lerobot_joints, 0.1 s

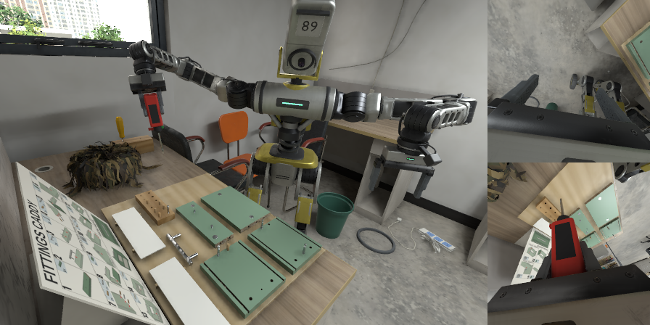R joints 63 117 -47 108 -51 82 148, 301 -448 319, 36 36 -86, -55 83 12, 42. L joints 129 81 -123 126 -82 91 -137, 330 330 191, 0 0 -100, 0 -100 0, 110. Torso joints 355. Base. Camera 1017 34 533, -88 -20 -43, -24 97 6
{"right_j1.pos": 63.2, "right_j2.pos": 116.6, "right_j3.pos": -46.9, "right_j4.pos": 108.3, "right_j5.pos": -50.5, "right_j6.pos": 82.1, "right_j7.pos": 147.9, "right_grip.pos": 38, "left_j1.pos": 129.2, "left_j2.pos": 80.7, "left_j3.pos": -123.3, "left_j4.pos": 125.7, "left_j5.pos": -82.0, "left_j6.pos": 91.0, "left_j7.pos": -136.6, "left_grip.pos": 100, "t1.pos": 354.9, "forward.pos": 0.0, "left.pos": 0.0, "turn_left.pos": 0.0}

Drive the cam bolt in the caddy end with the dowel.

{"right_j1.pos": 58.8, "right_j2.pos": 106.6, "right_j3.pos": -39.3, "right_j4.pos": 108.3, "right_j5.pos": -53.3, "right_j6.pos": 83.6, "right_j7.pos": 150.0, "right_grip.pos": 29, "left_j1.pos": 129.2, "left_j2.pos": 80.7, "left_j3.pos": -123.3, "left_j4.pos": 125.7, "left_j5.pos": -82.0, "left_j6.pos": 91.0, "left_j7.pos": -136.6, "left_grip.pos": 100, "t1.pos": 355.0, "forward.pos": 0.0, "left.pos": 0.0, "turn_left.pos": 0.0}
